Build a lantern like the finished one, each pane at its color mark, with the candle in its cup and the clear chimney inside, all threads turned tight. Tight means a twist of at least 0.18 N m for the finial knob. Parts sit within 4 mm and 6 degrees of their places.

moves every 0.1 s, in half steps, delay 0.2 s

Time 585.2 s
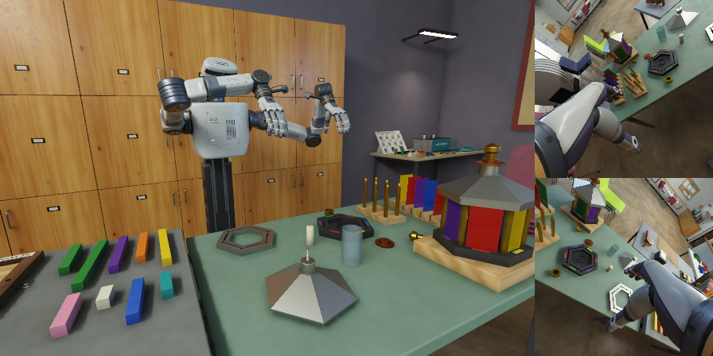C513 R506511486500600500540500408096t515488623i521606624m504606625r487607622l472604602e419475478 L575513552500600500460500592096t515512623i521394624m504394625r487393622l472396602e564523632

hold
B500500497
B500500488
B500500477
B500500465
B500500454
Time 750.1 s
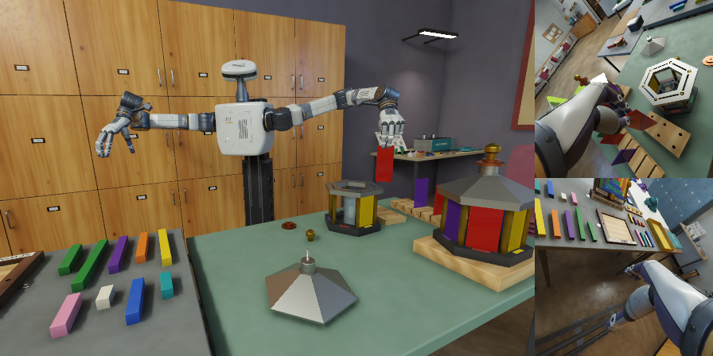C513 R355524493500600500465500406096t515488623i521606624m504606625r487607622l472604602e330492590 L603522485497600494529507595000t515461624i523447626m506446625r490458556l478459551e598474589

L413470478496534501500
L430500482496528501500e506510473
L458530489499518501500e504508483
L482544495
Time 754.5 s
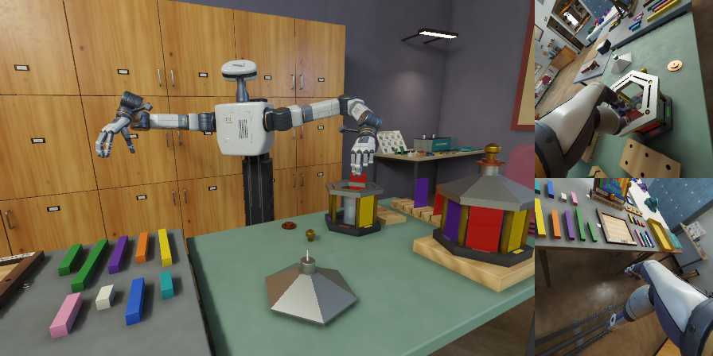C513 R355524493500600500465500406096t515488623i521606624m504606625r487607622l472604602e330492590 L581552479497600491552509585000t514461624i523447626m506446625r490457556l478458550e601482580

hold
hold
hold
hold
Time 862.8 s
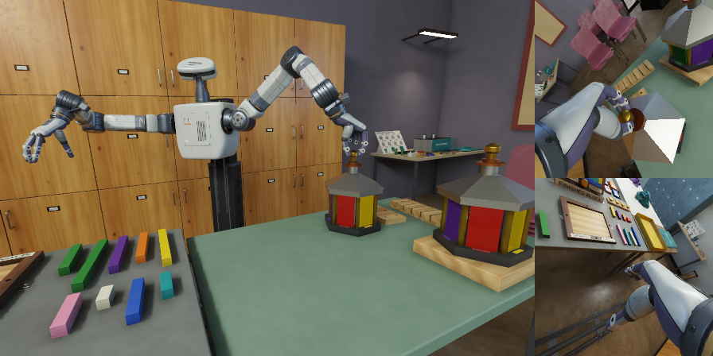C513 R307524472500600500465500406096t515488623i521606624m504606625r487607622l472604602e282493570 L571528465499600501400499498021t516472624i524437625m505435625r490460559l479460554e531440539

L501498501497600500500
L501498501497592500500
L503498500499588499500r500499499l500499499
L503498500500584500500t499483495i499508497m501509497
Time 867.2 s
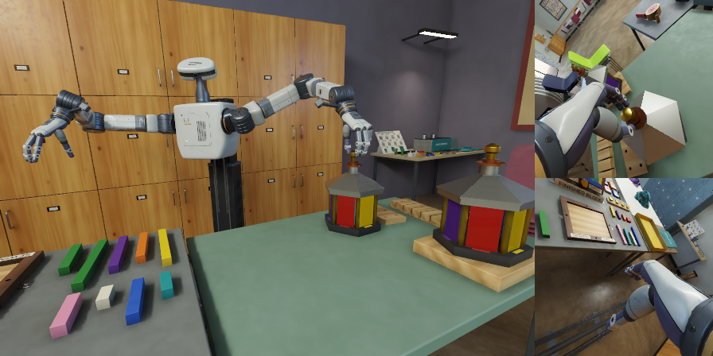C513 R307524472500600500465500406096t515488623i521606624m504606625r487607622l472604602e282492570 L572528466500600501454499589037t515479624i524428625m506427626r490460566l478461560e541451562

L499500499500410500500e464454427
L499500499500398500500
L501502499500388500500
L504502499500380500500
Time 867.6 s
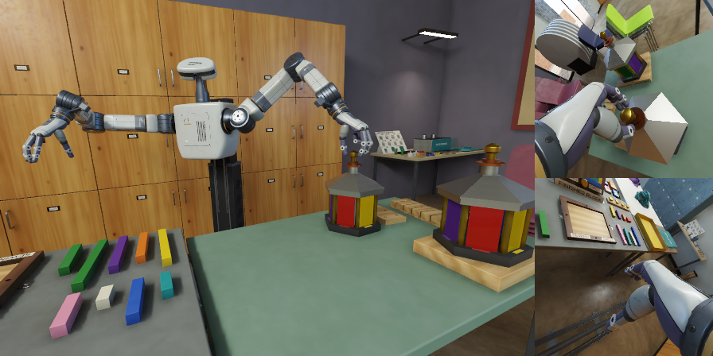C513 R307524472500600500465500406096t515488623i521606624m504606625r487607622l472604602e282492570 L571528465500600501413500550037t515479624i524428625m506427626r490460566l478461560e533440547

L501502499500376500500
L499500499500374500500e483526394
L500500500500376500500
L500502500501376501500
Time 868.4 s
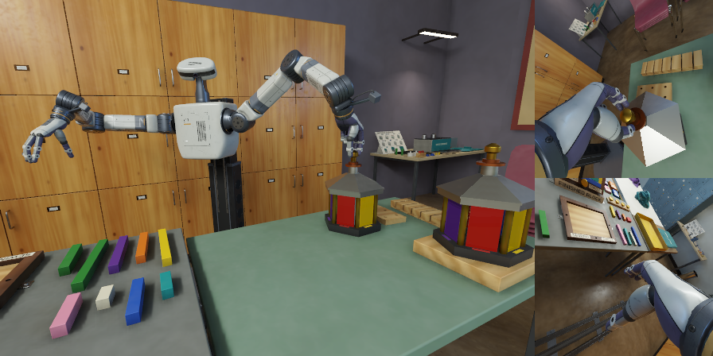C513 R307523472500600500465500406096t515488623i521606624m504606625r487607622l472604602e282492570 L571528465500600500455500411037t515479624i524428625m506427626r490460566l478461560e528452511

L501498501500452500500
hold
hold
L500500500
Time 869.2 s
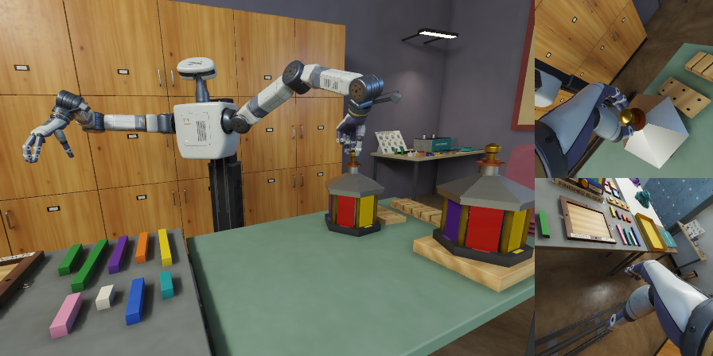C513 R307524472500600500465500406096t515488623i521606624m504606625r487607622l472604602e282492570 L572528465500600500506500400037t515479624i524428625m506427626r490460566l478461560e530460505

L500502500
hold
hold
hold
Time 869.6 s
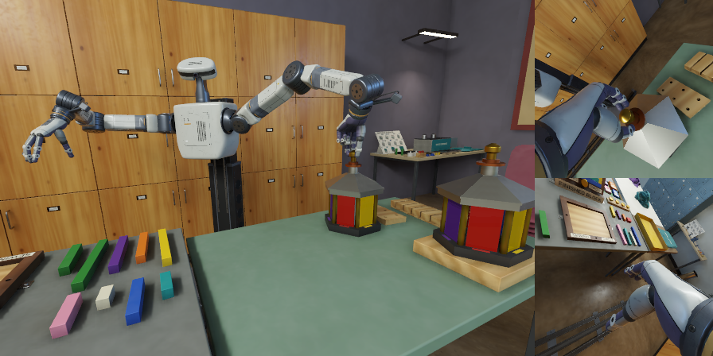C513 R307524472500600500465500406096t515488623i521606624m504606625r487607622l472604602e282492570 L572529465500600500506500400037t515479624i524428625m506427626r490460566l478461560e530460505

L500498500t500495500i500504500m500506500
L500496500501498499500
Lt500495500i500504500m500506500
L500500500t500496500i500504500m500506500
Lt500501500i500504500m500506500
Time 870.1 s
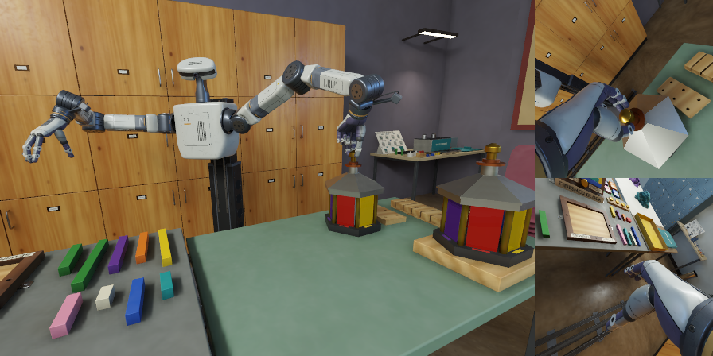C513 R307524472500600500465500406096t515488623i521606624m504606625r487607622l472604602e282492570 L572528465500600500507500400030t515476624i524431625m506431626r490460566l478461560e530460505

L501500501500508500500t500501500i500504500m500501499
L500502500499546501500i500505500m500500499
L499502499499588501500i500505500e485440535
L497500500500616500500t500495499i500501499m500502499
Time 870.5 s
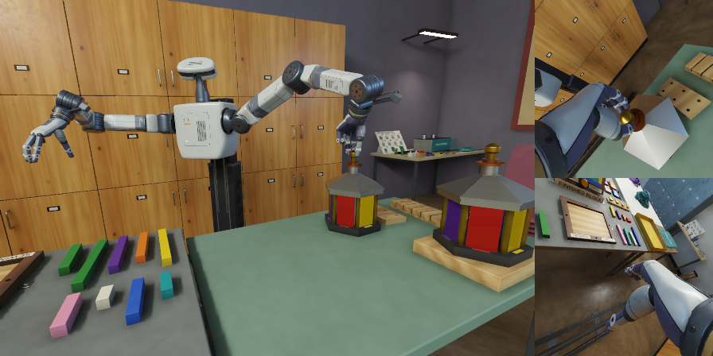C513 R307524472500600500465500406096t515488623i521606624m504606625r487607622l472604602e282492570 L572528465500600500503500400026t515476625i524436625m506435626r490460566l478461560e529458506

L499498501500624500500t501487497i499504498m500506498r500500498l501500498
L497498500500626500500t501480495i499506498m500510497r500500497e497434581
L500498500499624499500t501479494i498510497m499510496l501500497
L499498501499624499500m499510496r500500497
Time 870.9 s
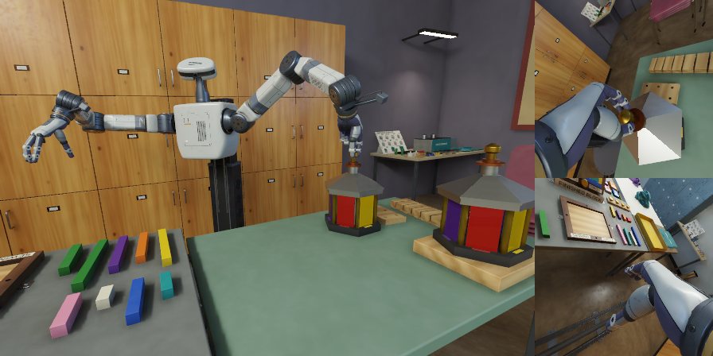C513 R307524472500600500465500406096t515488623i521606624m504606625r487607622l472604602e282492570 L572529465499600500434500425023t516474624i524436625m506435625r490460565l479461559e528445518

L499498501499624499500t500481494m499510496r500500497l501500497e513470604
L499498501500624500500i499510497
L500498503500622500500r500500497l500500498
L501498501500612500500t499481494l500500498e531516601
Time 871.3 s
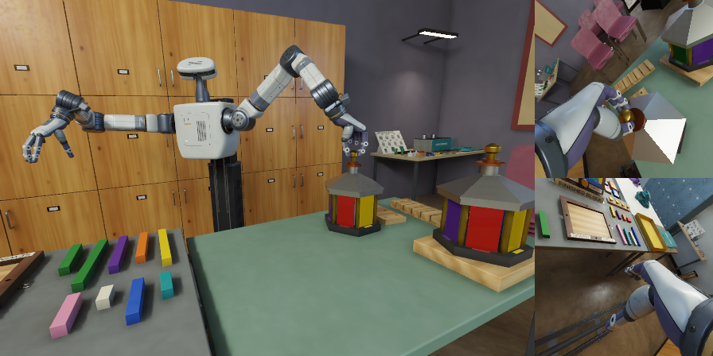C513 R307524472500600500465500406096t515488623i521606624m504606625r487607622l472604602e282493570 L572529465500600500400500497022t516473624i523437625m505436625r490460561l479461556e530439537

L501498501497600500500
L503498500497590500500r500499497l500499498
L503498500497584500500
L504498502500582500500
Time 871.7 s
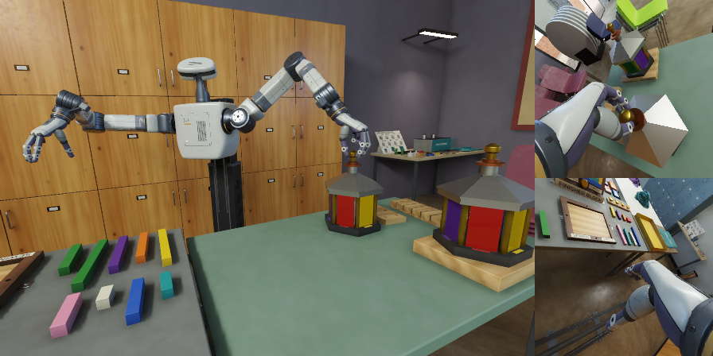C513 R307523472500600500465500406096t515488623i521606624m504606625r487607622l472604602e282492570 L571529465500600500424500565022t516473624i524437625m505436625r490460559l479461553e537445555

L504498502500582500500r500499499l500499499
L501498501501584499500
L500496500499586499500
L500498500499594499500r499499499l500499499
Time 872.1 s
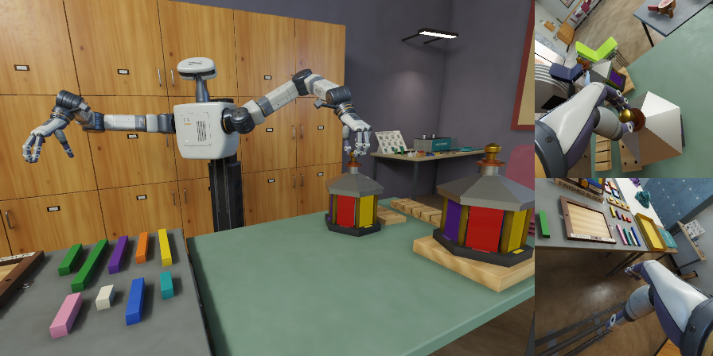C513 R307523472500600500465500406096t515488623i521606624m504606625r487607622l472604602e282492570 L572529466499600500468500595022t516473624i524437625m505436625r490459557l478459552e547464567

L501498499499604499500
L501498499500616500500
L501498499500622500500
L501498499500626500500
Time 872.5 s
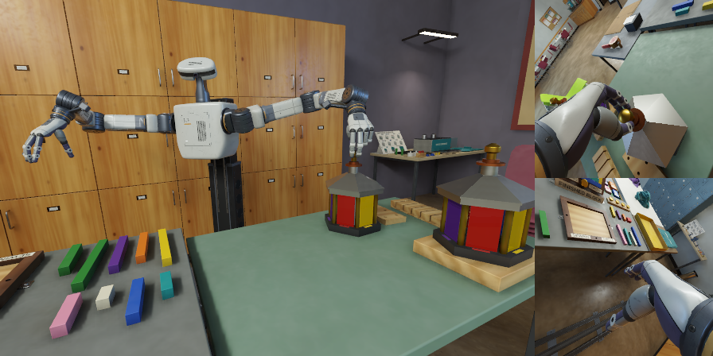C513 R307523472500600500465500406096t515488623i521606624m504606625r487607622l472604602e282492570 L572529466500600500531500595022t516473624i524437625m505436625r490458556l478458551e553484561

L499498499499624499500
L497500500500606500500
L499500501501566499500t499481495m501510496r500499500
L500500503
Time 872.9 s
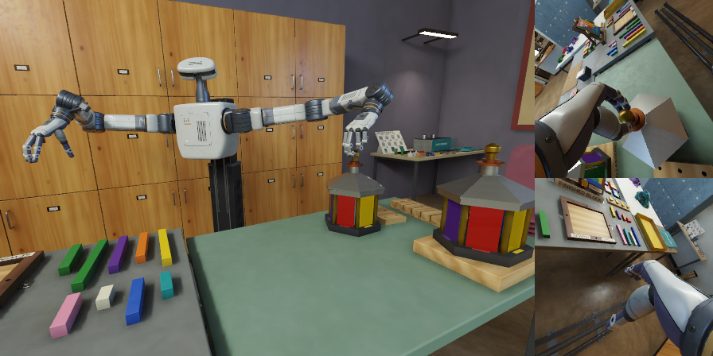C513 R307524472500600500465500406096t515488623i521606624m504606625r487607622l472604602e282492570 L572529465499600499591501542022t516473624i524437625m505436625r490458556l478458551e553491537

hold
hold
hold
hold
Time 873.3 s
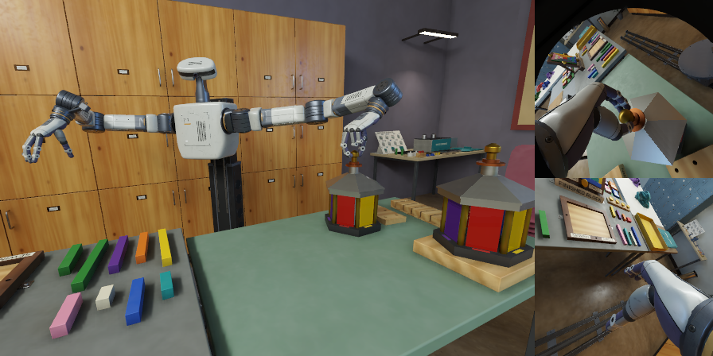C513 R307523472500600500465500406096t515488623i521606624m504606625r487607622l472604602e282492570 L572529465500600500597500524022t515473624i524437625m507436625r490457556l478458551e552492532

L500498500
L500496500
hold
hold
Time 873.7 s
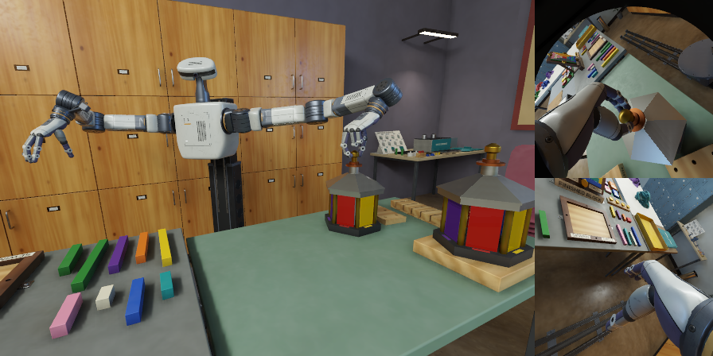C513 R307524472500600500465500406096t515488623i521606624m504606625r487607622l472604602e282492570 L572529465500600500597500524022t514473624i524437625m507436625r490457556l478458551e552492532

hold
Lt500488497i499506498m499506498
Lt500498500i500501500m500501500
Lt500502500i500498500m500498500
Lt500504500i500496500m501496500
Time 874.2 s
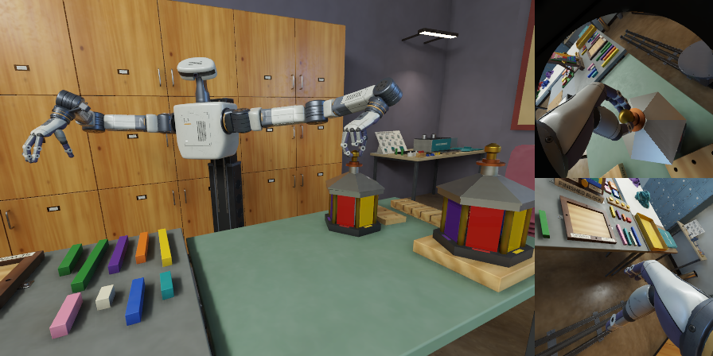C513 R307524472500600500465500406096t515488623i521606624m504606625r487607622l472604602e282492570 L572529465500600500597500524023t515474625i524437625m506435626r490457556l478458551e552492532

Lt500506499i500492499m500493499r500501501l500501501
Lt500504500i499492500m500493500r500501502
Li499494500m499496500r500502506l501502505
L500500500i500498500m500499500r500501504l501501504
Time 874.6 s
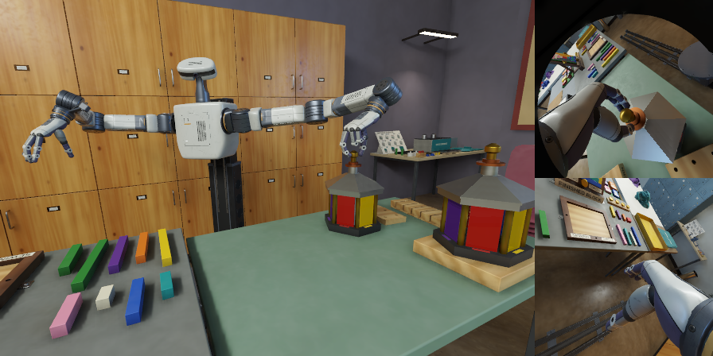C513 R307524472500600500465500406096t515488623i521606624m504606625r487607622l472604602e282492570 L572529465500600500597500524036t515479624i524429625m507428625r490458557l478459551e552492532

L500498500500484500500t501499500m500501500l501501506
L500498500500442500500i500501500r500502503
L500498503500402500500r500502503l501501504
L500498506500380500500r500501503l500500502
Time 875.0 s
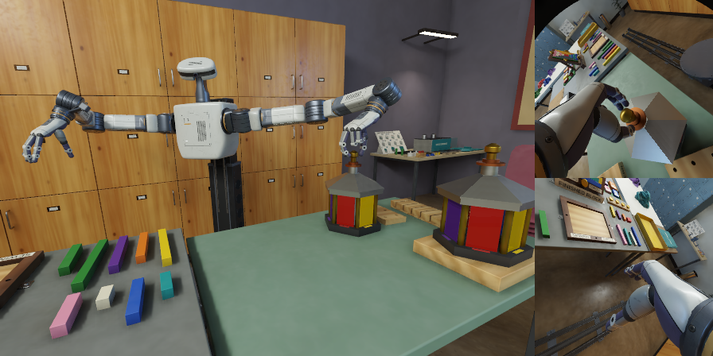C513 R307524472500600500465500406096t515488623i521606624m504606625r487607622l472604602e282492570 L572529465500600500592500538037t515479625i524427625m507428625r490459562l478460557e553491537

L498498504499376501500r500500502l500500501
L499498501499378501500
L497500500497384500500r500499501e476420584
L497500500497394500500r500499501
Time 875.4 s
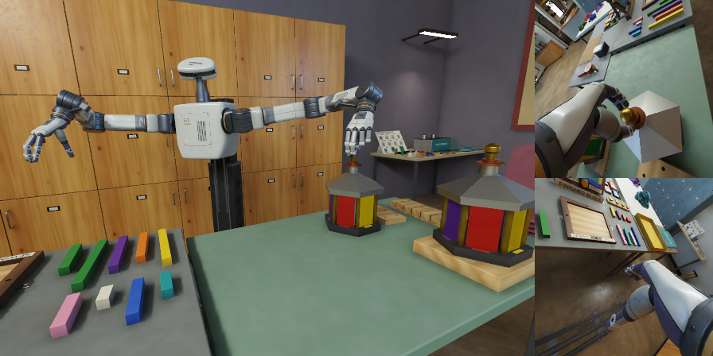C513 R307523472500600500465500406096t515488623i521606624m504606625r487607622l472604602e282492570 L572528466500600501537499593036t515479625i524428625m507428625r490461565l478461559e553483561

L497498500499404499500
L499498499499412499500
L499500499500414500500
L497502497499416501500
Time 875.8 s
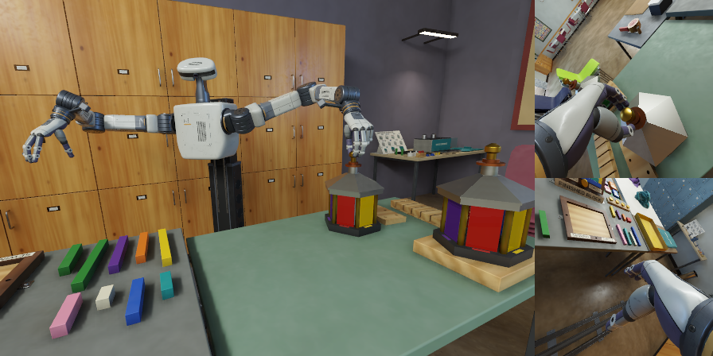C513 R307523472500600500465500406096t515488623i521606624m504606625r487607622l472604602e282493570 L572528466500600501479499598036t515479625i524428625m507428625r490460566l478461559e549469567

L497500497499414501500
L499500499497414500500
L500502500500410500500e455446420
L500502500500398500500
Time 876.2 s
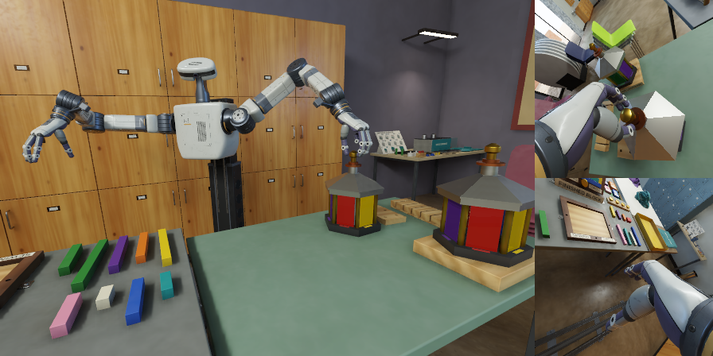C513 R307524472500600500465500406096t515488623i521606624m504606625r487607622l472604602e282493570 L571528465500600500426500567036t515479625i524428625m507428625r490460566l478461559e534442553

L501500499500386500500
L501500499500378500500
L500502497500378500500e478514391
L500502497500378500500
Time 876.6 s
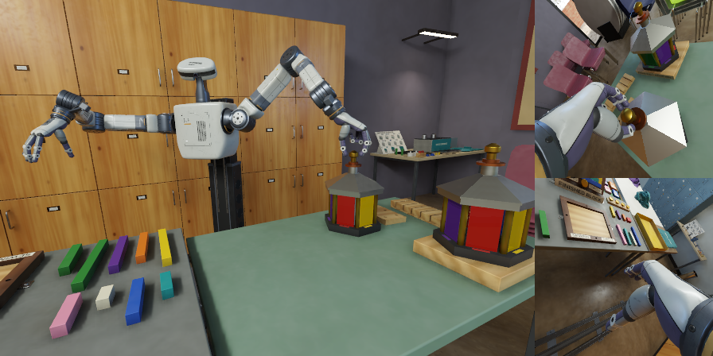C513 R307523472500600500465500406096t515488623i521606624m504606625r487607622l472604602e282492570 L572528465500600500400500500036t515479625i524428625m507428625r490460566l478461559e528438535

L500502500500376500500
L500502500500376503500e498554411
L501502501500376503500
L503500500501376501500
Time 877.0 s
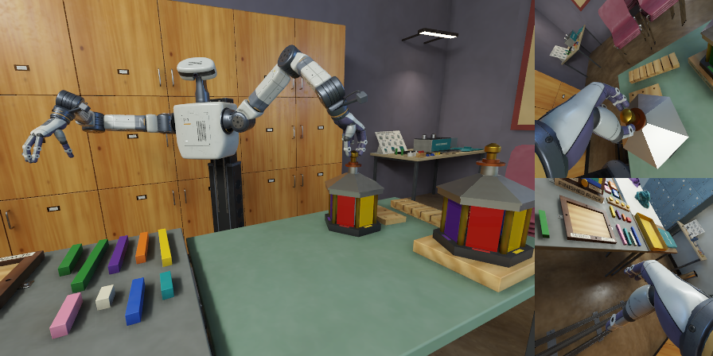C513 R307524472500600500465500406096t515488623i521606624m504606625r487607622l472604602e282492570 L571528465500600500432500427036t515479625i524428625m507428625r490460566l478461559e526445517

L501500501501380501500
L501500501500412500500
L501500501500454500500
hold
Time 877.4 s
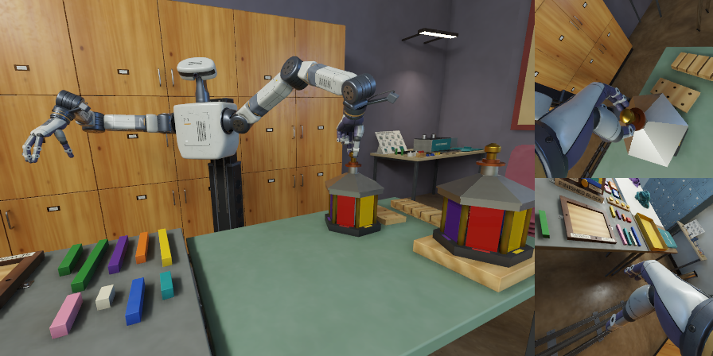C513 R307524472500600500465500406096t515488623i521606624m504606625r487607622l472604602e282492570 L572528465500600500502500400036t515479625i524428625m507428625r490460566l478461559e529459506

hold
hold
hold
hold
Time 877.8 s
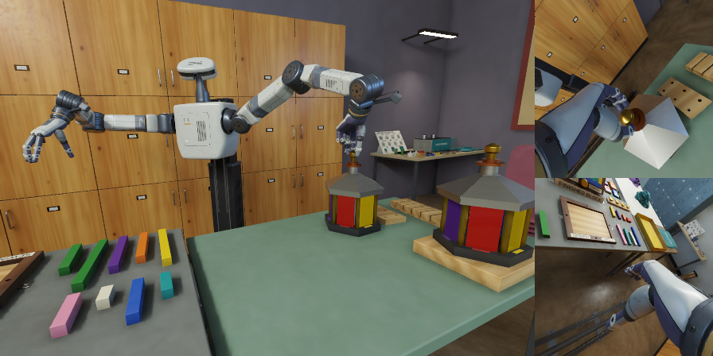C513 R307524472500600500465500406096t515488623i521606624m504606625r487607622l472604602e282492570 L571528465500600500507500400036t515479625i524428625m507428625r490460566l478461559e529460505

hold
L500502500
hold
hold
hold
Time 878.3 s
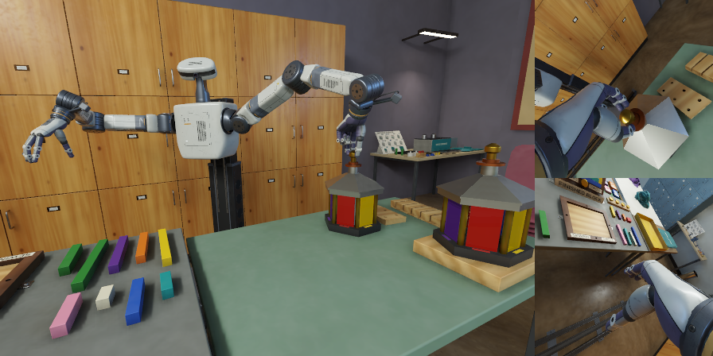C513 R307524472500600500465500406096t515488623i521606624m504606625r487607622l472604602e282492570 L572528465500600500507500400036t515479625i524428625m507428625r490460566l478461559e529460505

Lt500495500i500504500m500505500
L501498501
Lt500495500i500504500m500505500
Lt500495500i500504500m500506500
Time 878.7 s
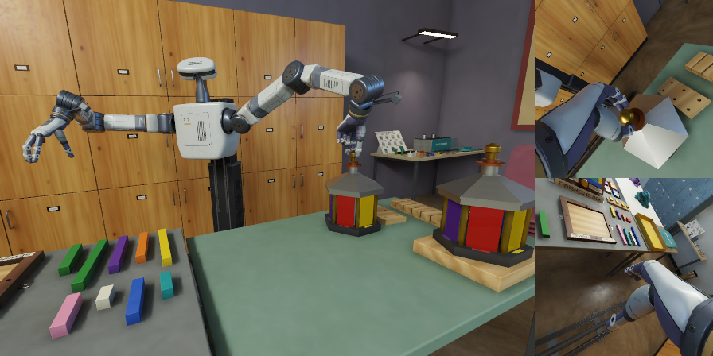C513 R307524472500600500465500406096t515488623i521606624m504606625r487607622l472604602e282492570 L572529465500600500507500400030t515476625i524431625m507431625r490460566l478461559e529460505

L500500500t499500500i500504500m500505500
L500500500500508500500i500504500m500501499
L500500500500546500500t500501499i500504500e487466512
L499500499499588499500i500504500
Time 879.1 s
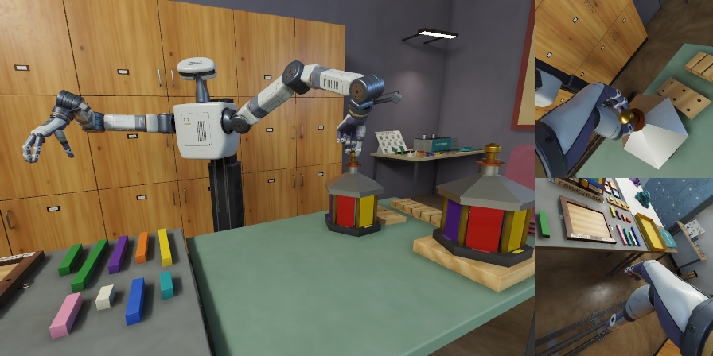C513 R307524472500600500465500406096t515488623i521606624m504606625r487607622l472604602e282492570 L572528465500600500506500400026t515476625i524435625m507435626r490460566l478461559e529460505

L497498500499616499500i500502500
L497498500500622500500t500491498i499502499m499503499e488426567
L499500501500624500500t501483496i499506498m499507498r500500497l501500497
L500500500500624500500t501478494i499509497m499509497
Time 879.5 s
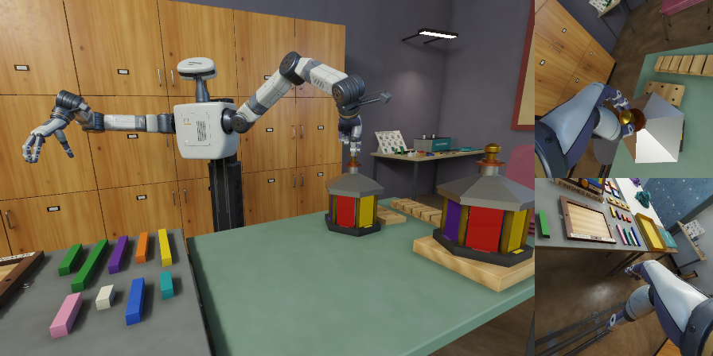C513 R307524472500600500465500406096t515488623i521606624m504606625r487607622l472604602e282492570 L572529465500600500442500418025t516476624i524437626m506435625r490460566l478461559e527447514

L499500501500624500500i499509497m500509497r500500497e506456597
L499500501499624499500t500481495r500500497l501500498
L500500503499622499500i498509497l501500498
L500500500499622501500r500500497l500500498e531502609
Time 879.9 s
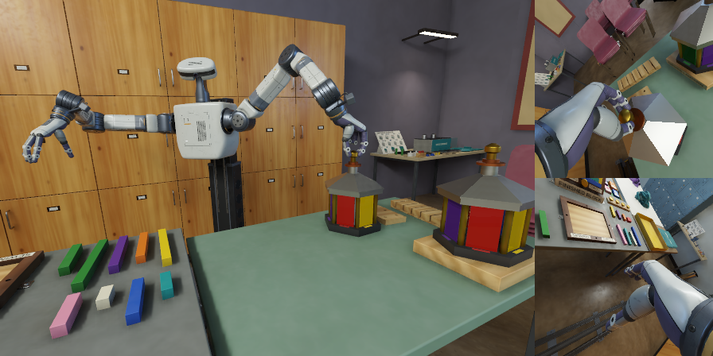C513 R307524472500600500465500406096t515488623i521606624m504606625r487607622l472604602e282493570 L572529465500600500401500487022t516473624i524437625m506435625r490460562l479461556e528439532

L501500501500610500500t499482495r500500497l500500498
L501500501499600499500
L501500501499592499500r500499498l500499498
L504500502499584501500
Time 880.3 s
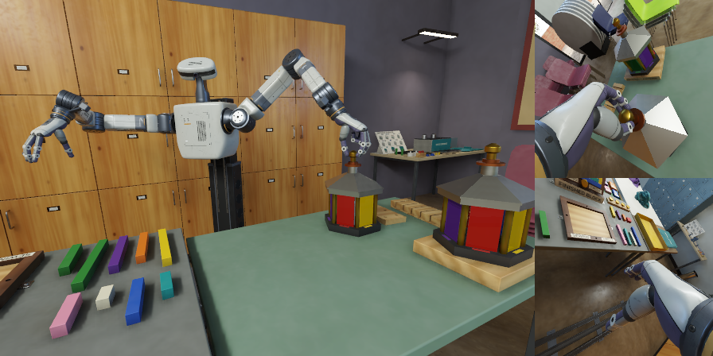C513 R307523472500600500465500406096t515488623i521606624m504606625r487607622l472604602e282492570 L571529465500600500419500559022t516473624i523437625m506435625r490460559l479461554e534441551

L506500500499580501500
L506500500500580500500m500510496r500499499l500499499
L503500500501584499500t498486496i499507498m500508497
L503500500500588500500r500499499l500499499
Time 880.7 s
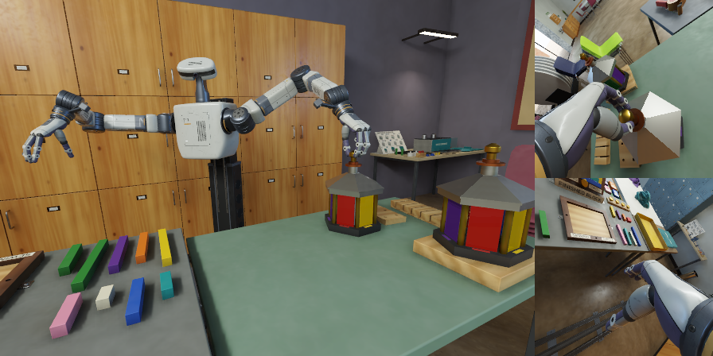C513 R307524472500600500465500406096t515488623i521606624m504606625r487607622l472604602e282492570 L572529466500600500461500592022t516473624i523437625m506435625r490459558l478459552e544458565

L503500500500594500500t498484496i499508498m500509497r499499499l500499499
L503500500499606499500t499481495i499509497m500510496
L501500499499616499500r499499499
L501500499500622500500
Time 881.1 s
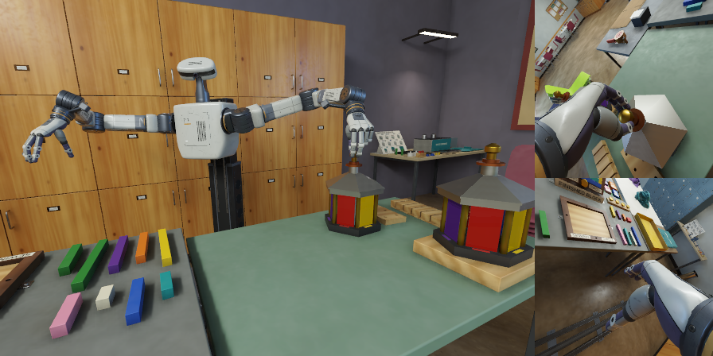C513 R307524472500600500465500406096t515488623i521606624m504606625r487607622l472604602e282492570 L572529466500600500522500597022t515473624i524437625m506435625r490458556l478458551e552480564

L501500499500624500500
L501500499501624499500
L500502500500606500500
L499502501503566500500
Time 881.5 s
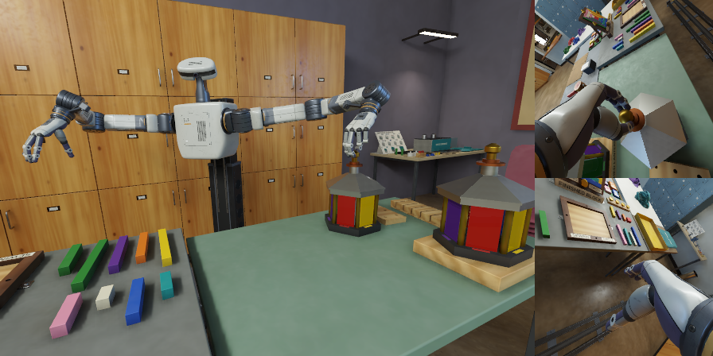C513 R307523472500600500465500406096t515488623i521606624m504606625r487607622l472604602e282492570 L572529465500600499586500551022t515473624i524437625m506435625r489457556l478458551e554490543

L500500503503526500500
Lt499483495i498508497m500509496r500499500
Lt498488496i499506498m500507497
hold
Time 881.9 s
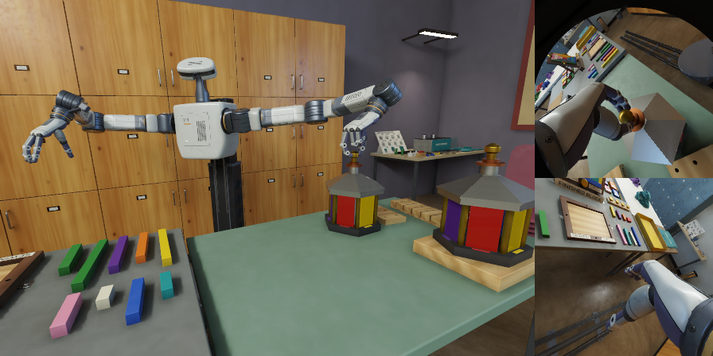C513 R307524472500600500465500406096t515488623i521606624m504606625r487607622l472604602e282492570 L572529465500600500597500524022t515473624i524437625m506435625r489457556l478458551e552492532

Lt499488497
hold
hold
hold
L500498500t500492498i499503499m500505498
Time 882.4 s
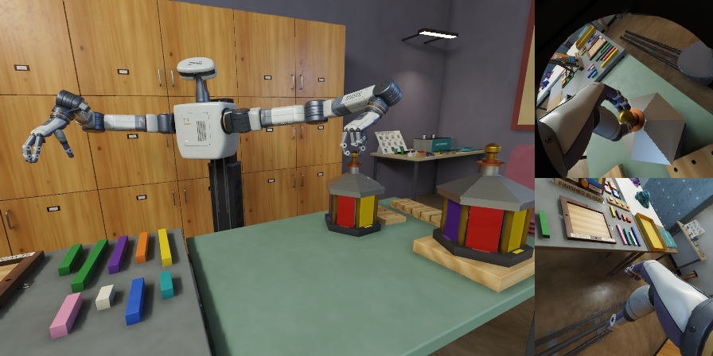C513 R307523472500600500465500406096t515488623i521606624m504606625r487607622l472604602e282492570 L572529465500600500597500524022t514473624i524437625m507435625r490457556l478458551e552492532

Lt500499500i500501500m500501500
Lt500502500i500498500m500498500
Lt500504500i500496500m500496500
Lt500505500i500492500m500495500r500501501l500501501
Li499492500m500495500r500500503l500500503
Lt500502500m500497500r500501505l500501504
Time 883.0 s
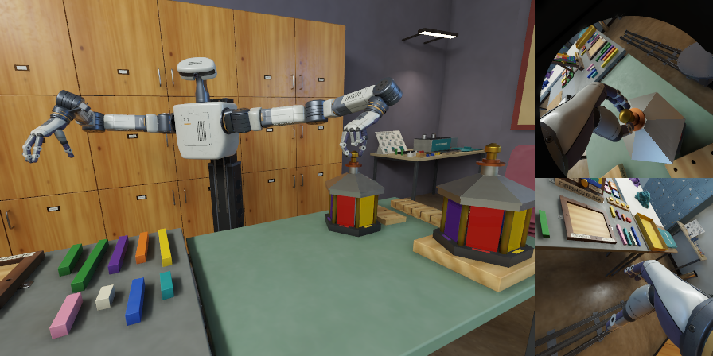C513 R307524472500600500465500406096t515488623i521606624m504606625r487607622l472604602e282492570 L572529465500600500597500524029t515476624i524434625m507431625r490457556l478458551e552492532

Li500498500r501503505l501502506
L500500500500484500500r500502505l501502503
L500498500500440500500i500501500r500501504l501500502
L501498501500400500500l500500502
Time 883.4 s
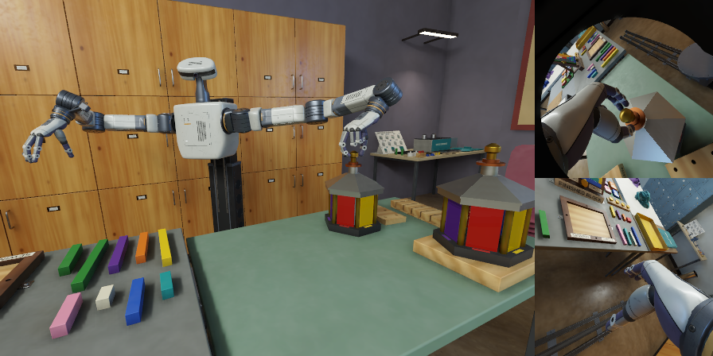C513 R307524472500600500465500406096t515488623i521606624m504606625r487607622l472604602e282492570 L572529465500600500596500527037t515479624i524427625m507427625r490460562l478460557e552492533

L500498506500380500500r500500502
L498498504499378501500r500500502
L499498501497378500500
L497500500497382500500l501501501e475420586
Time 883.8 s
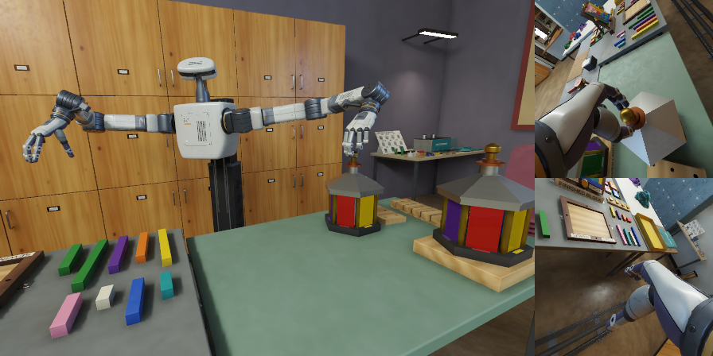C513 R307523472500600500465500406096t515488623i521606624m504606625r487607622l472604602e282492570 L572529466500600501556499583037t515479624i524428625m507427625r490460565l478460559e554485556

L497500500497392500500
L497498500497404500500
L499498499499412499500
L499500499500414500500
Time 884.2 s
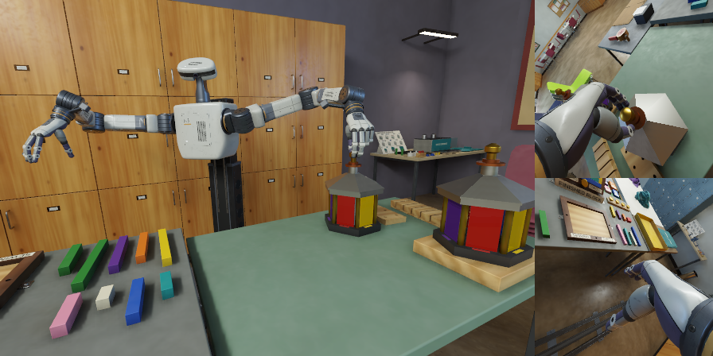C513 R307523472500600500465500406096t515488623i521606624m504606625r487607622l472604602e282493570 L572529466500600500486500599037t515479624i524428625m507427625r490460566l479461560e548468567

L497502497499416501500
L497500497499416501500
L499500499499414501500e433410410
L499502499500412500500e455448420
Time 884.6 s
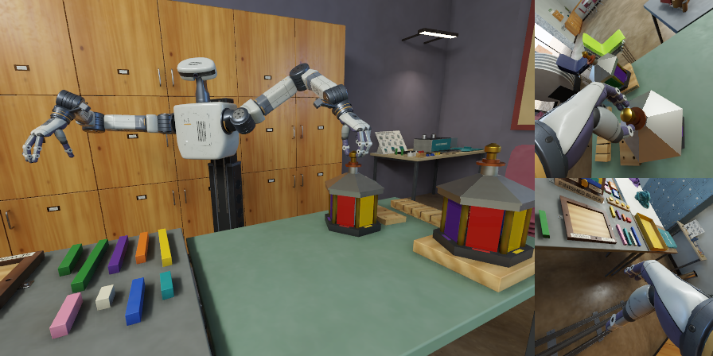C513 R307524472500600500465500406096t515488623i521606624m504606625r487607622l472604602e282493570 L572529466500600500436500577037t515479624i524428625m507427625r490460566l479461560e537445557

L499502499500402500500e489492437
L501502499500390500500
L504500499500380500500
L501502499500374500500
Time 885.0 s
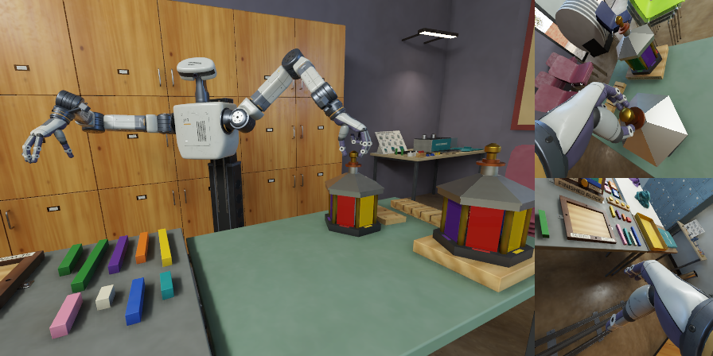C513 R307524472500600500465500406096t515488623i521606624m504606625r487607622l472604602e282492570 L571528465500600500403500524037t515479624i524428625m507427625r490460566l479461560e532440543

L499500499500374500500
L500500500500376500500
L501502501501376501500e494548406
L501502501500376503500e491554409
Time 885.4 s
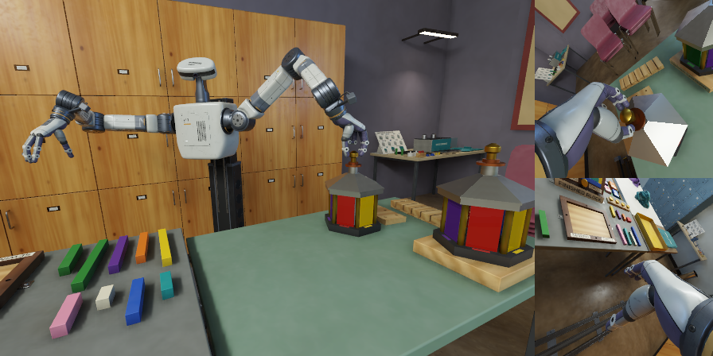C513 R307524472500600500465500406096t515488623i521606624m504606625r487607622l472604602e282492570 L572528465501600500417501444037t515479624i524428625m507427625r490460566l479461560e530445524

L500502500501376501500
L500500500500376500500
L500500500500406500500
L503500500500452500500
